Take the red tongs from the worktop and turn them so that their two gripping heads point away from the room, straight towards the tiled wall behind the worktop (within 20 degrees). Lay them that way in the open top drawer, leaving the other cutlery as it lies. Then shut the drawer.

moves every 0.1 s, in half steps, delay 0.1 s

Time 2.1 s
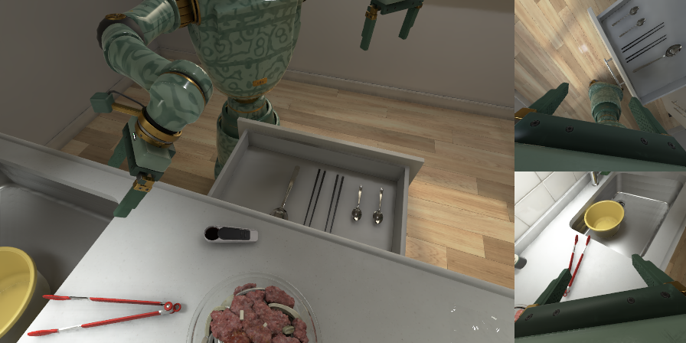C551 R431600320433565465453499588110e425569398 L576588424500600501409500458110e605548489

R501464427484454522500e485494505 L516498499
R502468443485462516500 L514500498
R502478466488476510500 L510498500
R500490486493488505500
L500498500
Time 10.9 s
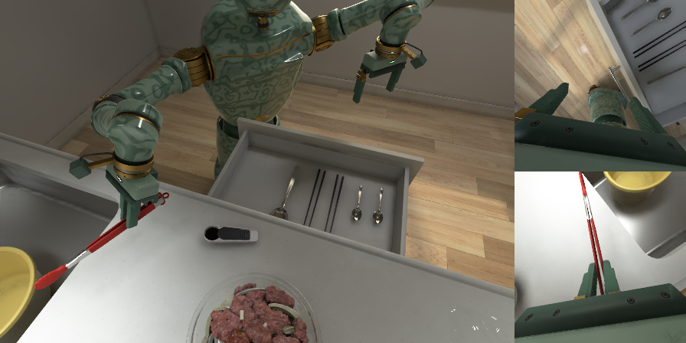C551 R431628326469589467427500568013e404607392 L579627424500600500409500458110e615581486

R587480568502488500500e509444508
R589480569502488500500e521444508
R589482569502488500500e525444506
R587486568502486500500
R585488570502486500500
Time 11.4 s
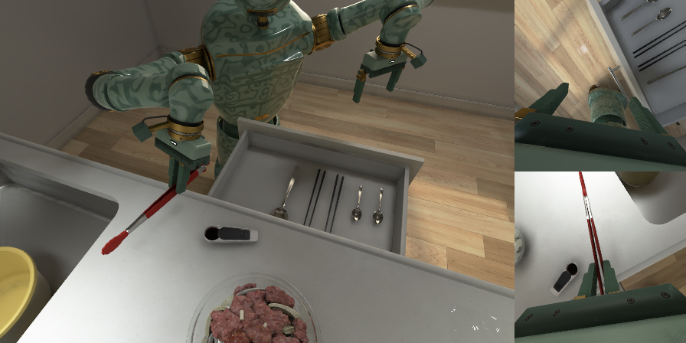C551 R452624341473590465420499560013e407595394 L578627424500600500409500458110e614581486

R584490576500488500500
R581496579500488500500
R578506579500486500500
R573516580500486500500
R568524585500488500500
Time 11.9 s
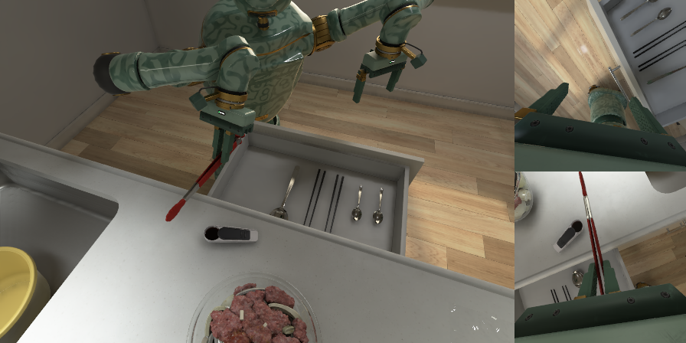C551 R475623361477590462414499550013e417585394 L579627424500600500409500458110e615581486

R561532590502488500500
R553540591502488500500
R547548590500488498500
R542554587500490498500e553502489
R538558582502490500500
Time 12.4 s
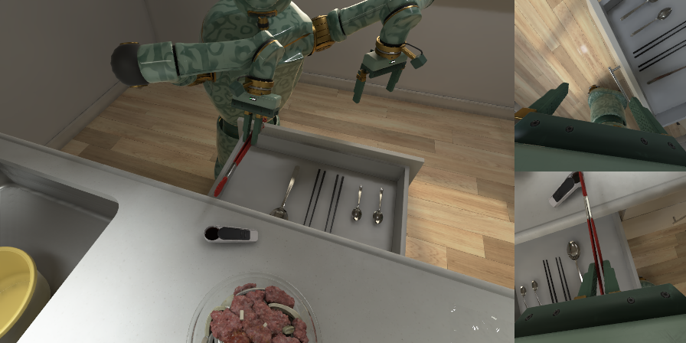C551 R491632384481590459409499540013e430581393 L579627424500600500409500458110e615581486

R531570564502492500500
R522584547500494500500
R510590524
R503590509
R497584493e508572469
